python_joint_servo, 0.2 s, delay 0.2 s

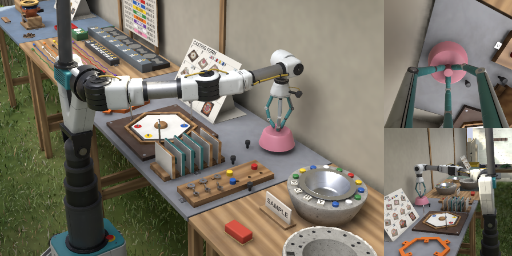R joints 98 36 -92 30 -90 93 4, 732 -414 93, 0 0 -100, -98 17 0, 18, tips 0 -14 199, 13 8 200, -14 8 199. Torso joints 308. Base. Camera -640 -1871 1138, 48 74 -47, 84 -55 -1
arm.servo_j([1.718, 0.634, -1.597, 0.528, -1.563, 1.626, 0.069])
arm.gripper.move(0.018)
arm.move_thumb(0.000, -0.014, 0.199)
arm.move_index(0.013, 0.008, 0.200)
arm.move_middle(-0.014, 0.008, 0.199)
torso.move(0.308)
base.move(0.000, 0.000, 0.000)

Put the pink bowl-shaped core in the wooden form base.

arm.servo_j([1.814, 0.777, -1.574, 0.977, -1.541, 1.734, 0.305])
arm.gripper.move(0.040)
arm.move_thumb(0.000, 0.018, 0.185)
arm.move_index(-0.026, -0.016, 0.177)
arm.move_middle(0.026, -0.016, 0.177)
